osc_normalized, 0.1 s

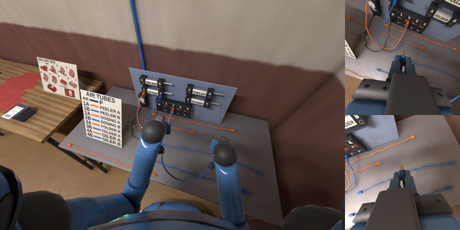R 429 -226 1019, 59 -26 -76, -40 -92 0, 16. L 474 67 1098, 64 -4 -76, -6 -100 0, 16. Base. Camera 106 3 1638, 62 3 -78, 4 -100 0

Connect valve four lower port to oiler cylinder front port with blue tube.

[-0.005, 0.136, 0.003, 0.004, -0.002, 0.050, 1.00, 0.009, 0.007, 0.006, 0.002, 0.002, -0.075, 0.99, 0.000, 0.000, 0.000]
